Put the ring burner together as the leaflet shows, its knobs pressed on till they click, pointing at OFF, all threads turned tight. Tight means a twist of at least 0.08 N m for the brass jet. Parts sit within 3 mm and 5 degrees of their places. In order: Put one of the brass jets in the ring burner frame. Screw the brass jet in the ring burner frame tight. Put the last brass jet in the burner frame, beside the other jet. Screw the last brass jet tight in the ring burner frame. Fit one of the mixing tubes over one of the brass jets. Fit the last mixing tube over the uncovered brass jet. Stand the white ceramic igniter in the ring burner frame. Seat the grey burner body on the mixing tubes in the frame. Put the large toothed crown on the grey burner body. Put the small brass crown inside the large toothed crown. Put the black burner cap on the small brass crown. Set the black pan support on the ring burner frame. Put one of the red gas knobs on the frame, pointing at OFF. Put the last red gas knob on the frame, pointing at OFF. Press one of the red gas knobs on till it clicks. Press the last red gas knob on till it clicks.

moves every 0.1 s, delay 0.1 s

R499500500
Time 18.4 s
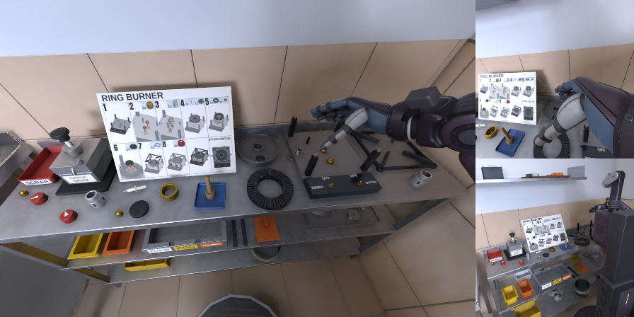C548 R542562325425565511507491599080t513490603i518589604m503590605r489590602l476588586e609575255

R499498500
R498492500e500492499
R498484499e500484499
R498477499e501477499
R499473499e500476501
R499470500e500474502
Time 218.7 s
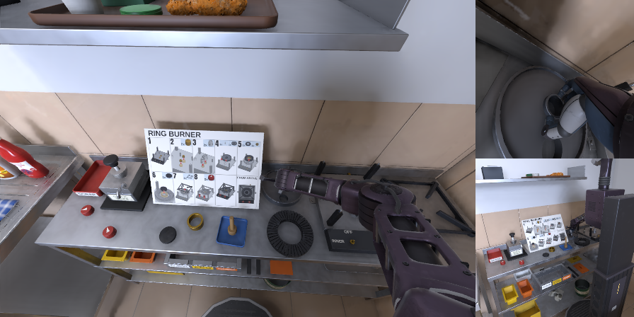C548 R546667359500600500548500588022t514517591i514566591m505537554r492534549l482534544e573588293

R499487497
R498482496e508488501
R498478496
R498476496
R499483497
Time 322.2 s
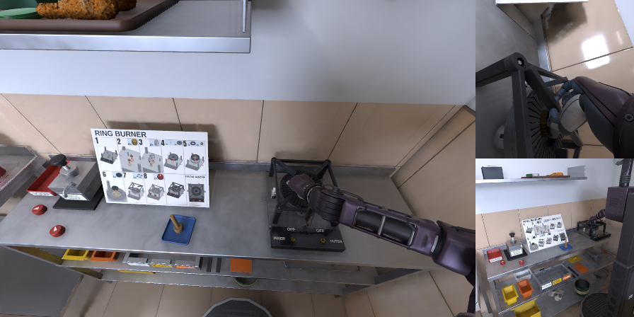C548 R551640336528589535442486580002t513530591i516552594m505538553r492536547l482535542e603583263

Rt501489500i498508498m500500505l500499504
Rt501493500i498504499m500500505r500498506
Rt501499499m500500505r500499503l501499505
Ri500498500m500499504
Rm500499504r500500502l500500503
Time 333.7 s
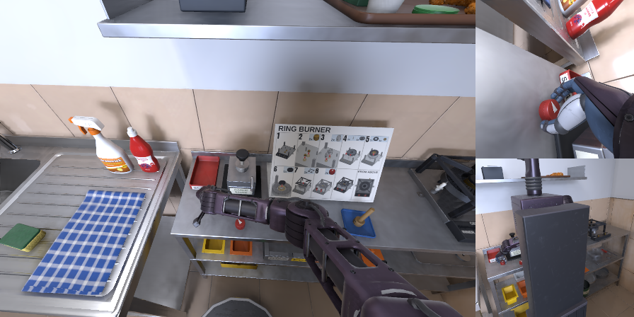C548 R470668341518597516434500575043t513512604i519569606m505567605r492534555l482533550e537603292

Rt500504500i500495500m500496500
Rt500504500i500495500m500496500
Rt500504500i500495500m500496500
Rt500499500i500494500m500501500
Rt500504499i500498499m500499499
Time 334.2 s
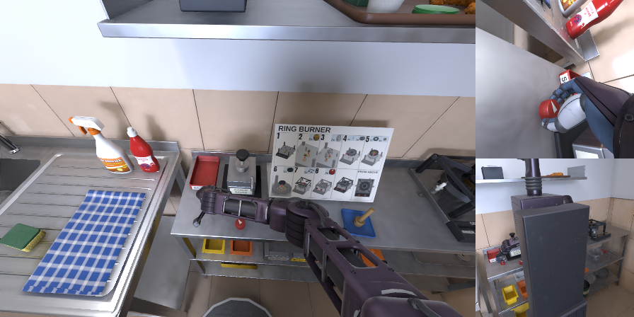C548 R470668341518597516434500575034t513515605i520562606m505562605r492534555l482533550e537603292

Rt501513498i500496499m500495499r500500498l500500498
Rt501520496i499494498m500492498
Rt501514498m500494499r500500497l501500498
Rt501513497i499492498m500493498l501500498
Rr500500498
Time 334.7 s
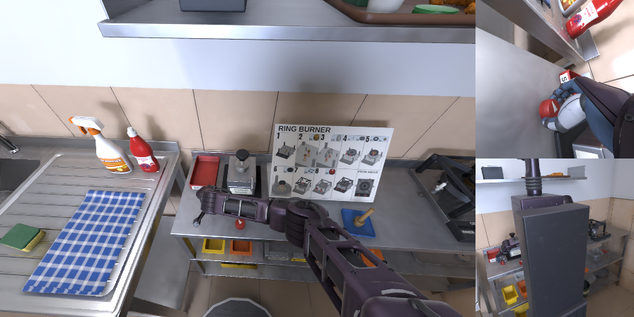C548 R470668341518597516434500575031t513517605i520561605m505562605r492534553l482533548e537603292

Rr500500498l500500498
hold
Rt501514497i499493499r500500498l500500498
R499492499500501500500
R499478500r500500498l500501498
R499461500500504500500e509484512
R499448500500508500500
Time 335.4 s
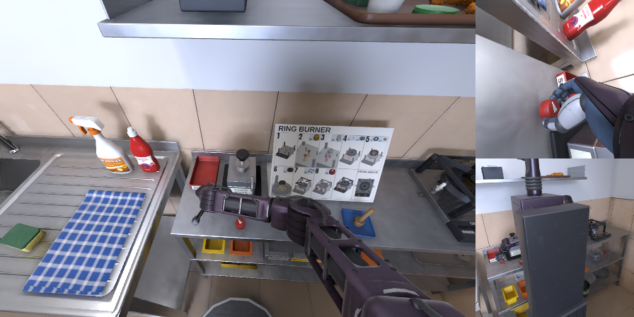C548 R470665341519597516435500576031t513517604i520561605m506561605r492533549l482533545e538603292

R500441499500512500500t501515497m499492498r500501499l500501499
R501438499500514500500t501517496i499491498e502473517
R508440498500516500500t502519495i499490498m500491497e505462521
R518444496500517500500t502520495m500490497r499501499e510439528
R533456493500519499500e519424527
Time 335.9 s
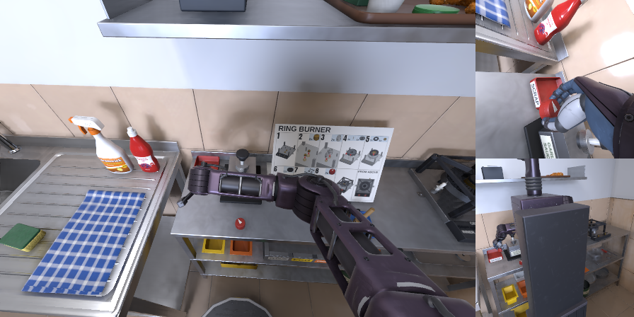C548 R472636341521597512452499588031t513517604i520561605m505561605r492534548l482535543e541591300

R548471490499519499500e525423520
R558485487499518499500e531438509
R561493486499517500500e534452501
R561498486499516500500e533460497
R561500487499516500500e531463493
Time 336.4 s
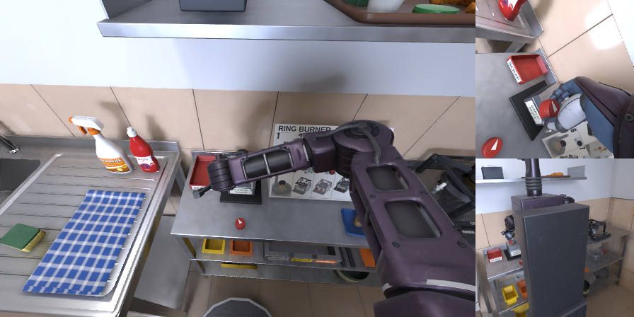C548 R493625336523597507476499597031t513517604i520561605m505561605r491535547l482535543e553561307

R561500487499515499500e528463491
R561500486499515499500e526462489
R561500486500515499500e525464487
R560500486500516500500e530475484
R561500486500516500500e538487480
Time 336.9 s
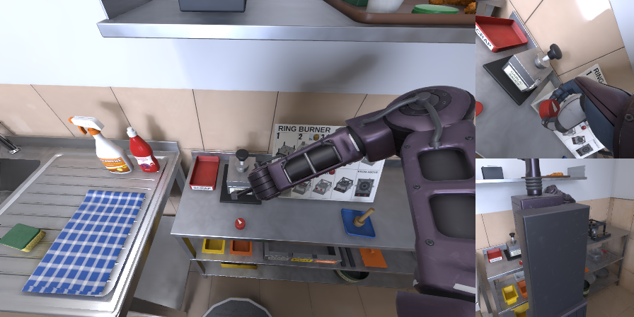C548 R524625329524597500502499600031t513517604i520561605m505561605r491535547l482535543e567544303

R561500486499515500500e542494476
R561500486499515499500e545500472
R560500486499515499500e547504467
R559500486500515499500e545505464
R559499487500515499500e542503461
